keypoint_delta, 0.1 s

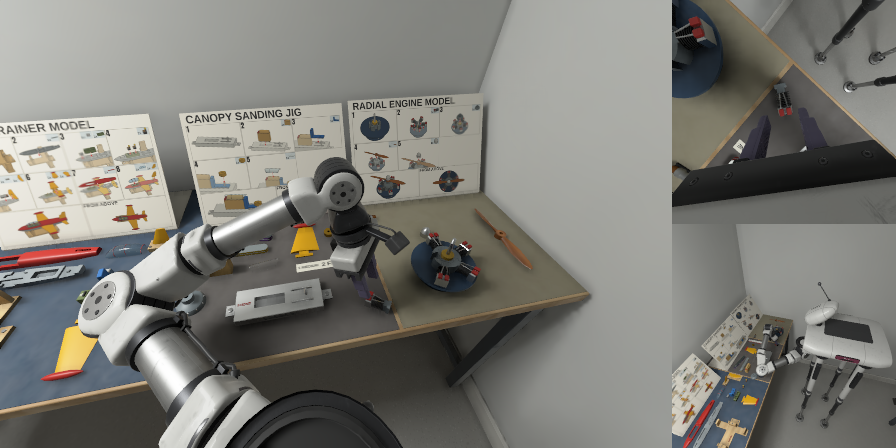R 64 424 287, 27 95 -12, -41 0 -91, 40. Base. Head -11 43. Camera 495, 0 68 73, 100 0 0

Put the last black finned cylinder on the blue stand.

R505516498 B500500500
